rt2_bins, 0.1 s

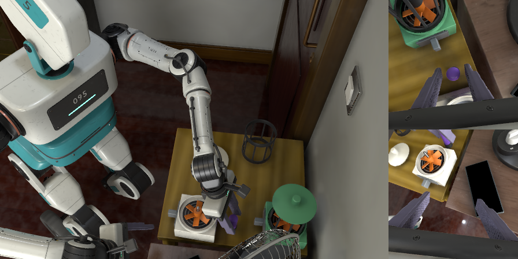R 552 -160 112, 13 57 -81, 68 -65 -35, 100. L 657 66 47, 32 12 -94, 34 -94 0, 49. Base. Camera 871 -372 1145, -37 45 -81, 77 64 1

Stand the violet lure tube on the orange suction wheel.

0 128 128 128 128 128 128 55 129 128 127 128 128 128 237 128 128 128
